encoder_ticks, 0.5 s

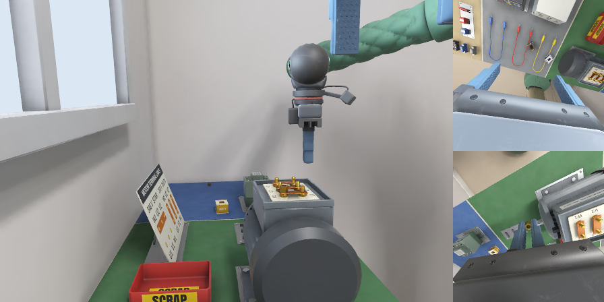R joints 70 52 -87 125 72 -87 -91, 596 -175 245, 0 0 -100, 26 97 0, 12. L joints 81 60 -76 110 88 -97 48, 734 349 432, 0 0 -100, 0 -100 0, 110. Torso joints 870. Base. Camera 861 558 389, -10 -98 -16, -99 11 -3
2849,2636,1053,3474,2872,1063,1012,12,2968,2734,1189,3294,3045,940,2599,110,870,0,0,2048

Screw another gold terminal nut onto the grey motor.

2913,2490,1029,3351,2911,1061,515,0,2968,2735,1189,3297,3045,940,2601,110,871,0,0,2048
